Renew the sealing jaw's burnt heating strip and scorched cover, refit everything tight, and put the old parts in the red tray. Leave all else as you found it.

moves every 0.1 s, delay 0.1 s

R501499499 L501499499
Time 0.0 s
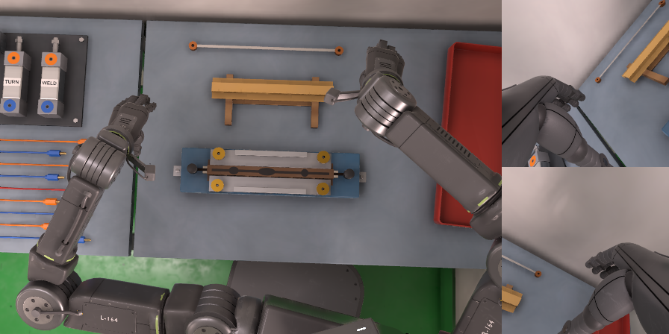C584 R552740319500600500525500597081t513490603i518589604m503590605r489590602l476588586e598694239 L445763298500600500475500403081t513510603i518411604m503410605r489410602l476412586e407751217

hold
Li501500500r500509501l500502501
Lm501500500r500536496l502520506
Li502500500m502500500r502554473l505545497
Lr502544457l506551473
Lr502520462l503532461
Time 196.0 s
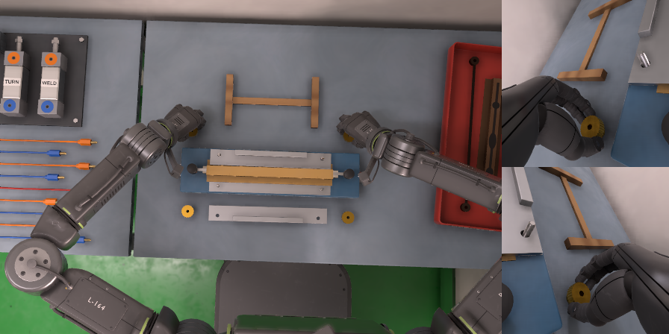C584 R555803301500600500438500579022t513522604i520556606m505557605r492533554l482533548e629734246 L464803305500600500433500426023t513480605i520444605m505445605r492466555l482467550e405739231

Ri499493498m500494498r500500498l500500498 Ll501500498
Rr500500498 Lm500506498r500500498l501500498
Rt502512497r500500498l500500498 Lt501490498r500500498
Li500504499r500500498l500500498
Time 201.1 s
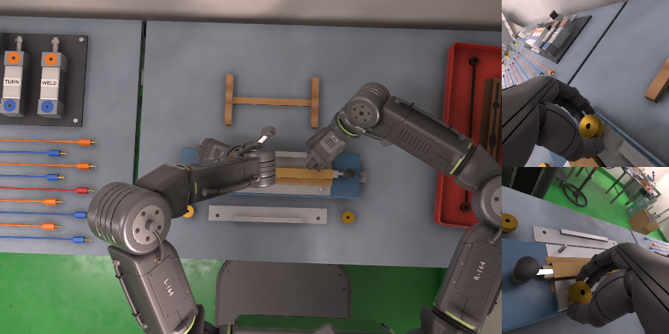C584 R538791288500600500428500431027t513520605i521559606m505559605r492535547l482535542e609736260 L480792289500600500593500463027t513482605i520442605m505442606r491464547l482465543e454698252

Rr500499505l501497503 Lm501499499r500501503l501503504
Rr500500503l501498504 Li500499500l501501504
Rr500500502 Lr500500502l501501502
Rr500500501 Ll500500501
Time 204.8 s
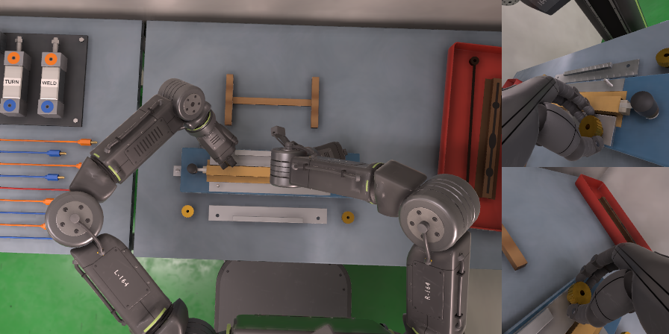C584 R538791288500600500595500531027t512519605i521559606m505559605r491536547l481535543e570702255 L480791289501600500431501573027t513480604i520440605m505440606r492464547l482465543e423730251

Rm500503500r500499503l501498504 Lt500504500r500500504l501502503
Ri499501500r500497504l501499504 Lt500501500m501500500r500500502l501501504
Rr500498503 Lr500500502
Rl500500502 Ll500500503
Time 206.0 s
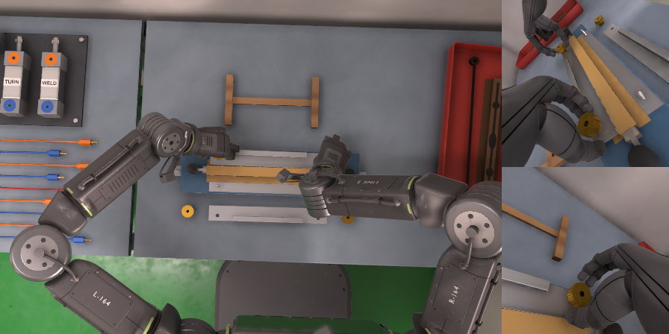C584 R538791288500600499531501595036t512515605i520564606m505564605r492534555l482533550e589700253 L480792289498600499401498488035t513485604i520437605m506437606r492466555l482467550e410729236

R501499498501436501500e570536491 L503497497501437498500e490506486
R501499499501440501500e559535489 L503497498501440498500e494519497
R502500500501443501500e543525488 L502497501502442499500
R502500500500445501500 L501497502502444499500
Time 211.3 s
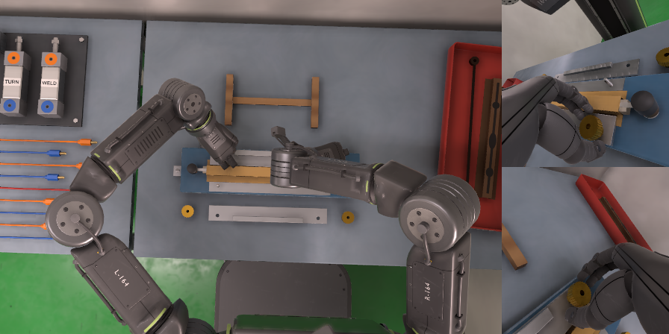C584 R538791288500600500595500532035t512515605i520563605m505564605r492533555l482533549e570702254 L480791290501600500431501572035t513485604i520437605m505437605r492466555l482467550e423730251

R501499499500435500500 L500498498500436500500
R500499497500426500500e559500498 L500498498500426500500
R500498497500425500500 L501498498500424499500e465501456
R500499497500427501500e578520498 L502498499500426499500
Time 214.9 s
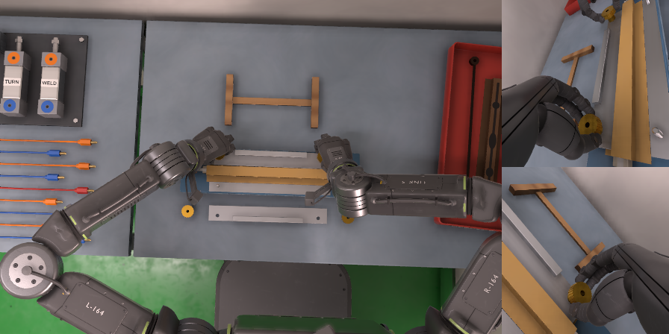C584 R538792288499600498491502600022t511523604i520557606m505557605r492535548l482534543e614721254 L480792289499600499414499449020t513476604i520443605m504444604r492466548l482466543e405732230

R501499500501575498500r499501499e400442499 L501499499500576498500t502472488
R501499500501575497500t505524491i498487496m500489496e402454492 L501499499500575497500t501473488r499499499e533505544
R501498500501570498500i498486496l500500499e420474492 L502499498500570498500e537499543
R501498500501564498500t505523492i498488496m499490497 L503499498500564499500t502476490i497514496m501514494e541484540
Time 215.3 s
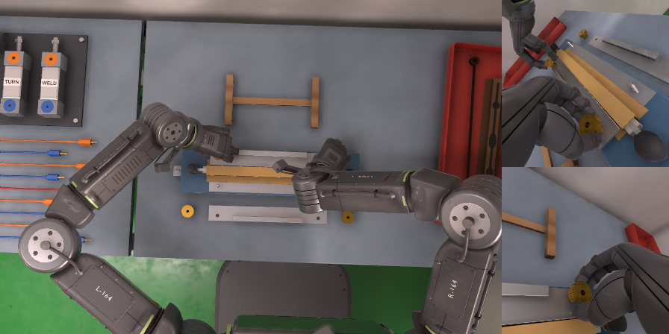C584 R538792288499600499566501575020t511523604i521556605m505556605r491536547l482535543e585704255 L480792290500600500404500528019t512475603i521444605m504443605r492464547l482465543e412737240

R501498499500549499500t502512497i499494499m500495499e465504502 L503498498500549500500t501488497i499506499m501507498e537476531
Rt501500500i500501500m500501500l500500501 L502498499500529500500t501499500i500499500m499500500r501500500
R501499498500513500500t501500500i500502500 Lt501499500i501498500m499498500
R500499498t501499500i500503500m500502500 Lt501500499i500497500m499498500
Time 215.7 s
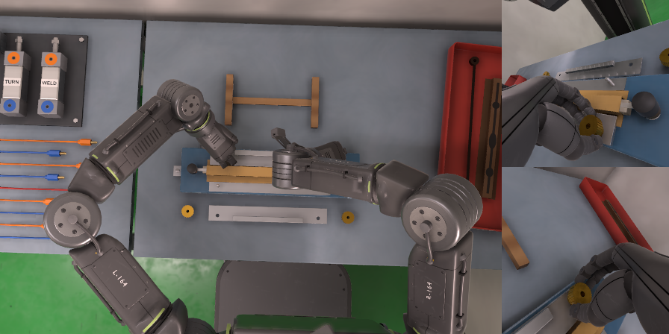C584 R538791288499600500594500533023t510521605i521556606m505557605r491536547l481535543e571702255 L480792290501600500430501571022t513478604i521443605m504443605r492464547l482465543e423731251

Rt501499500i500503500m500502500 Lt500500499i500497500m500497500
Rt501498500i500503500m500503500 L501499498500501501500t500501499i500496500m500497500
Rt502495500i499505500m500505500r500500501l500500501 Lt500506500i500496500m501496500r499501501l500501501
Rm500504500r501498505l501498504 L501499499r500502505l500502504
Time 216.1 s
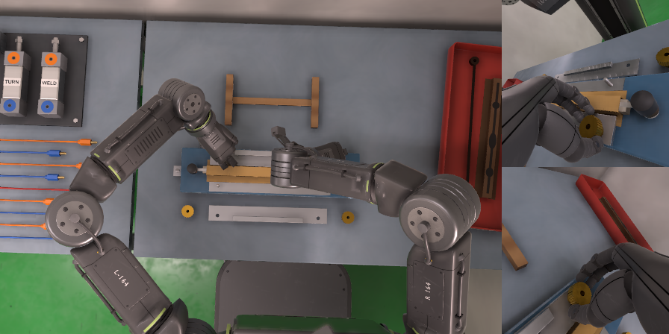C584 R538791288500600500595500531028t511519605i521560605m505560605r491536547l481535543e570702255 L480792289501600500432501573028t513480603i521439605m504440605r492464547l482465543e423730251

Rm500502500r500499504l501499503 Lt500504501i499499500r500501504l500501503
Rr500498504l501498503 Ll500500504
Rr500498503l501499502 Li499500500m501499500r500500502l501500503
Rr500499503l501499502 Ll501501503
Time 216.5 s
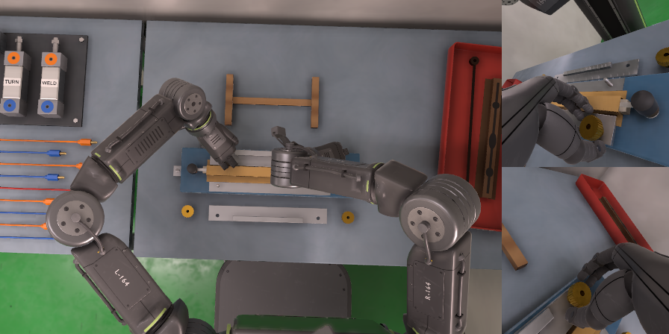C584 R538791288500600500595500531035t512516605i520563606m505563605r491534552l482533547e570702255 L480792289500600500432501573035t513485604i520437605m505437605r492466551l482466547e424730252

R501499499500485500500 L501499499500484500500e491499492
R501498499500461500500l500500501e514487492 L501498499500460500500r500500502
R501498499500439500500r500501501l500500501 L500498498500439500500l500500501
R500498497500427500500e554497496 L500498498500427500500
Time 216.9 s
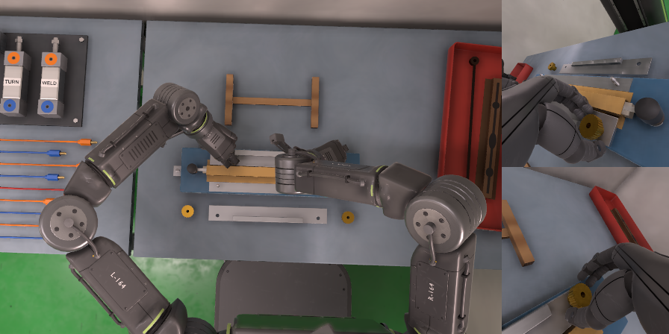C584 R538791288499600500585500553035t512515605i520563606m505563605r491533554l482532549e572701254 L480792290500600500416500555035t513485604i520437605m506437605r492466553l482467549e421730249

R500498497500424500500e570508499 L500498498500424500500r499500502e463503455
R501499498500426500500r500500501e578519499 L502498499500426499500
R501499499501430501500e579528496 L503498499501430498500r500500501
R501500498501434501500e574532493 L503497498501434498500e487497478
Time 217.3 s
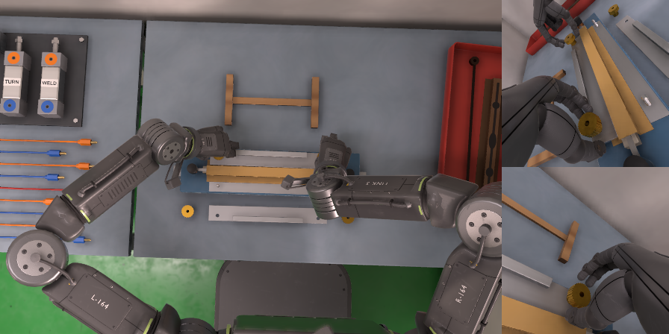C584 R538791288500600499518501598035t512515605i520563606m505563605r492534555l482532550e590701253 L480792290498600499403498474035t513485604i520437605m506437605r491466555l482467550e409729235

R502499499501437501500e567535490 L503497497501438498500e491509488
R502499499501440501500e556533488 L502497499501440498500e495520499
R502500500501443501500 L501497502502442499500
R502500500501446501500e522510491 L501497503502444499500
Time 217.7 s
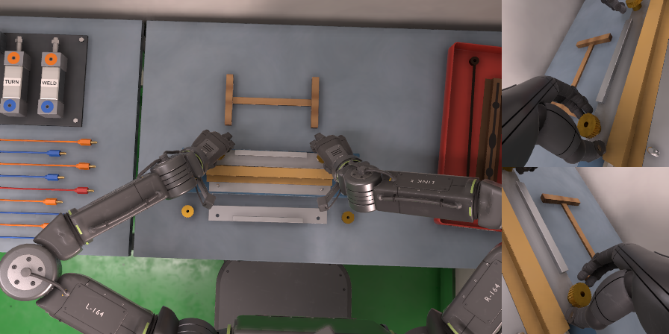C584 R538791287501600499449502586035t512515605i520563606m505563605r492534556l482532550e612711250 L480792288499600498442498418035t513485604i520437605m506437605r492466555l482467550e406731230

R501499501501448501500e518518496 L501498502502446500500
R500498502501450502500e522541502 L501499500502448500500e524490532
R500498502501451502500e522561507 L501499500501449500500e532479535
R501499501500445502500 L502499500500445500500e547460539
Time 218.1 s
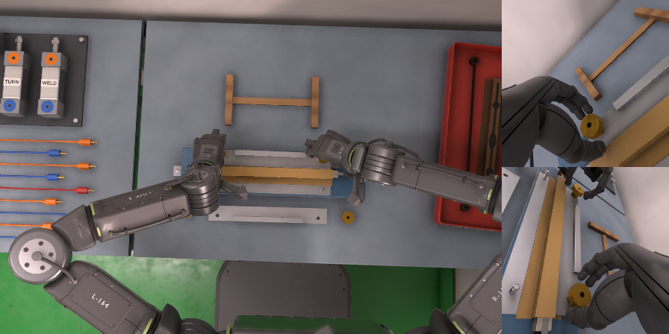C584 R538791288502600500410502543035t512515605i520563606m505563605r492534556l482532550e620717248 L480791289501600499499499400035t513485604i520437605m506437605r492466555l482467550e410731237

R502500500500436501500 L501499500499437501500e570436541
R501500498499427501500t500506500i500494500m500495500 L499499500499428502500t500495500i500504500m500505500e589425537
R500500498499422502500 L497499500500422503500e597431528
R499500497499434503500i500494500m500495500e458513526 L496498500501433503500t500495500e581453518
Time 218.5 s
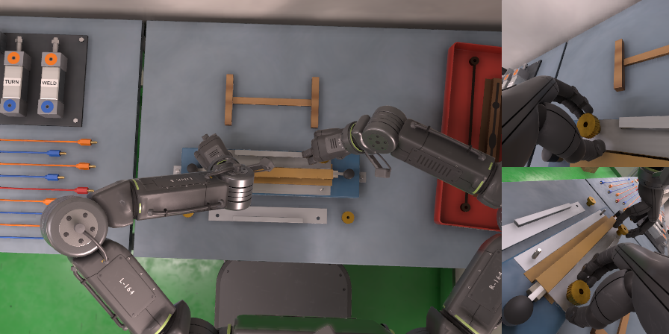C584 R539791288502600500403502474030t512518605i520560606m505561605r492534556l482532550e620735253 L481792289503600498564497423031t513483604i520439605m506438605r492466555l482467550e428715249

R498499498500457502500t500505500i500499500m500495500 L498497500501456503500t500496500m500499500e552475509
Rt501505499i499496499m500498499 Lt500496500i500498500
R499499498500493500500t502521493i498488497m500491497r500500498l500501499 Lt500492498i500503500m500504499
R500499498500498500500t504536482i498481493m499484492l501500498 Lt503474490i499513497m499515495r500500498l500500498
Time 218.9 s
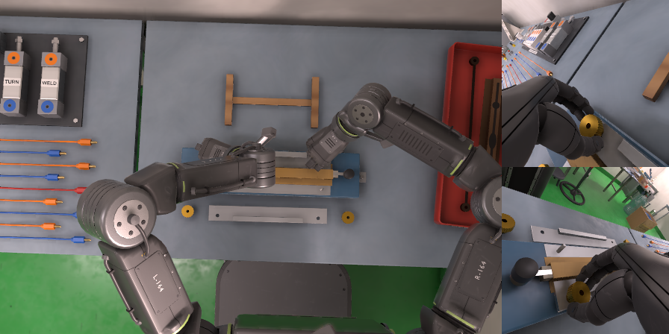C584 R538791288500600500426500432023t513521605i520557605m505557605r492534556l482532550e610738260 L481792289500600500592500462027t513479605i520440605m506439605r492466555l482467550e448703254

Rt504537481i498482493m499484492r500500497l501500498 Lt506459477i498522492m499522490
Rt504537480i498481493m500483492l501500498 Lt507457473i497523491m499522489r500500497l501500498
R499499498500504500500t503533484i497484494m500486494r500500498l501500498 L499498499501504500500t507456472i497523490m499523489l501499498e501496499
R499499499501525499500t503530487i497485495m500487495r500500498l500500498 L498499499501525500500t506458474i497522491m499522490r500500498e496487490
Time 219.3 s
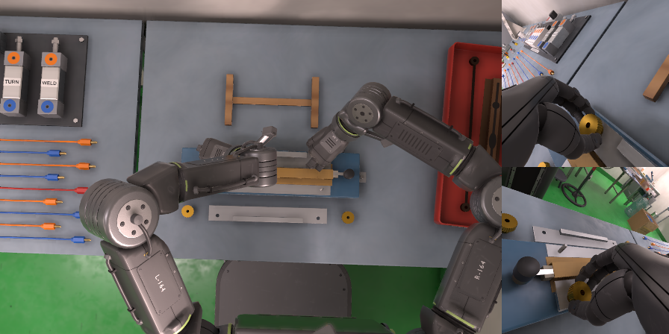C584 R538792288499600500427499432019t513524604i521555605m505556604r492534553l483533547e610738260 L481792289500600500593500463019t513476604i519444605m504444604r492466553l482467548e449703254

R500499498501549499500t502524490i497489496m500490496r500500498l500500498 L498499499500549500500t505461477i497520492m501519491r500500498l500500498
R500499499501568499500t502519493i499491497m501493497r500500498l500500498e538477474 L499499499500568500500t505466483i494515495m499516493r500500498l500500498e448505477
R499499499500574501500t502513496i499494498m500496498r500500498 L500499499500574500500t504473489i497511497m499512496r500500498e420532473
R498498499500568502500m500493498r500500498l500501499e517452477 L499499499501569499500t502481494i498508498m502507498r500500498l500500498e414549470
